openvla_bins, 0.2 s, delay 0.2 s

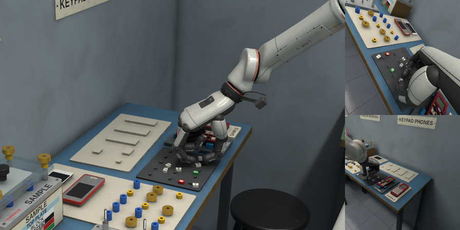R 68 126 1508, -5 92 38, -98 3 -19, 5, tips 25 47 155, 25 86 156, 9 62 106, -14 57 94, -31 56 85. Base. Camera 705, 5 -92 -38

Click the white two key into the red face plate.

128 130 129 128 128 128 0 128 132 128 128 125 128 128 128 128 128 128 128 128 128 128 128 128 128
